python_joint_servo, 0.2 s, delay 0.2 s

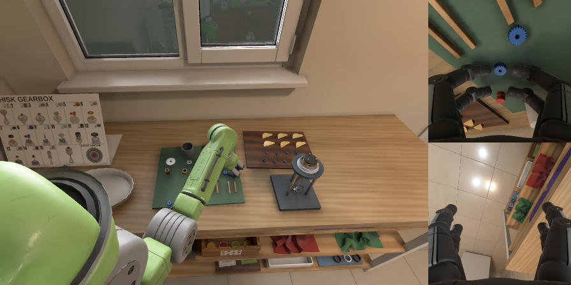R joints 30 0 95 22 108 162 28, 473 -426 185, 0 0 -100, 64 77 0, 126, tips 18 -74 147, 18 74 147, -18 74 147, -18 -74 147. L joints 4 -10 67 47 36 -108 -61, 583 230 13, 26 0 -97, 2 100 0, 25, tips 18 22 130, 18 -19 130, -18 -19 130, -18 20 130. Torso joints 697. Base. Head 28 46. Camera 105 37 706, 61 33 -72, 47 -88 0
right.servo_j([0.528, 0.007, 1.666, 0.380, 1.886, 2.820, 0.482])
right.gripper.move(0.126)
right.move_thumb(0.018, -0.074, 0.147)
right.move_index(0.018, 0.074, 0.147)
right.move_middle(-0.018, 0.074, 0.147)
right.move_ring(-0.018, -0.074, 0.147)
left.servo_j([0.076, -0.166, 1.168, 0.817, 0.629, -1.892, -1.060])
left.gripper.move(0.025)
left.move_thumb(0.018, 0.022, 0.130)
left.move_index(0.018, -0.019, 0.130)
left.move_middle(-0.018, -0.019, 0.130)
left.move_ring(-0.018, 0.020, 0.130)
torso.move(0.697)
base.move(0.000, 0.000, 0.000)
head.move(0.489, 0.799)

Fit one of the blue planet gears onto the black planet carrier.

left.servo_j([0.076, -0.167, 1.168, 0.817, 0.628, -1.891, -1.061])
left.gripper.move(0.015)
left.move_thumb(0.018, 0.015, 0.131)
left.move_index(0.018, -0.015, 0.130)
left.move_middle(-0.018, -0.015, 0.130)
left.move_ring(-0.018, 0.015, 0.131)
